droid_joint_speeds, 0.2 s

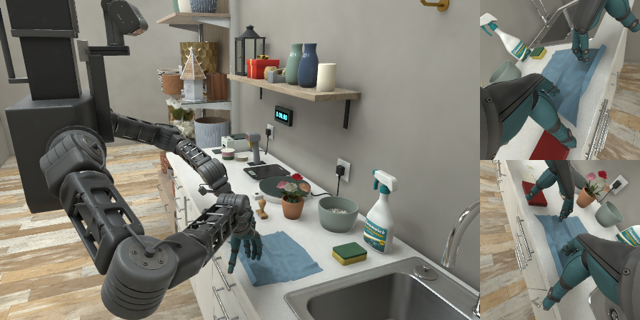R joints 37 68 -57 122 60 -59 12, 432 -240 969, -14 -12 -98, 76 62 -19, 96, tips 15 -12 123, 21 106 124, 4 107 125, -13 107 122. L joints 67 22 -91 101 45 -64 49, 475 -59 964, -9 7 -99, -79 60 11, 96, tips 15 10 124, 21 -104 125, 4 -105 126, -13 -102 122. Torso joints 457. Base. Camera 134 -1006 1571, 34 88 -33, 93 -36 0

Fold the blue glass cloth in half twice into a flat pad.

[-0.05, 0.05, 0.04, 0.05, -0.12, 0.02, 0.35, 0.00, 0.000, 0.000, 0.000, 0.000, 0.000, 0.000, 0.000, 0.000, 0.000, 0.000, 0.000, 0.000, 0.06, -0.13, 0.04, -0.34, 0.27, 0.31, -0.57, 0.00, 0.000, 0.000, 0.000, 0.000, -0.015, -0.005, 0.000, 0.000, 0.000, 0.000, -0.019, 0.001, 0.000, 0.000, 0.000, 0.00]
